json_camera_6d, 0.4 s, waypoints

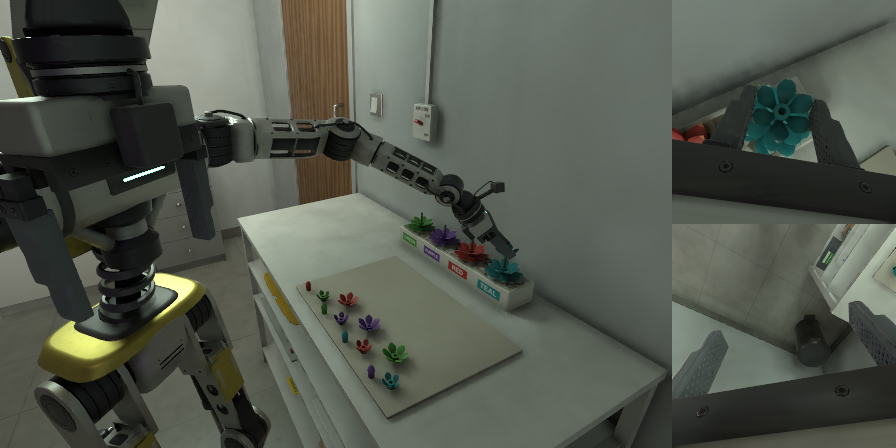R -146 25 282, 5 91 41, 38 -40 83, 110. L 421 59 896, 73 67 15, -20 41 -89, 49. Base. Camera 583, -5 -91 -41
{"right": {"position": [-0.146, 0.025, 0.282], "rotation": [-0.923, -0.118, 0.366, 0.381, -0.398, 0.834], "gripper": 0.110}, "left": {"position": [0.421, 0.059, 0.896], "rotation": [0.657, -0.617, -0.434, -0.200, 0.412, -0.889], "gripper": 0.049}, "base": [0.000, 0.000, 0.000]}

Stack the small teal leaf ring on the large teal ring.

{"right": {"position": [-0.146, 0.025, 0.282], "rotation": [-0.923, -0.118, 0.366, 0.381, -0.398, 0.834], "gripper": 0.110}, "left": {"position": [0.423, 0.077, 0.904], "rotation": [0.656, -0.617, -0.434, -0.200, 0.412, -0.889], "gripper": 0.044}, "base": [0.000, 0.000, 0.000]}
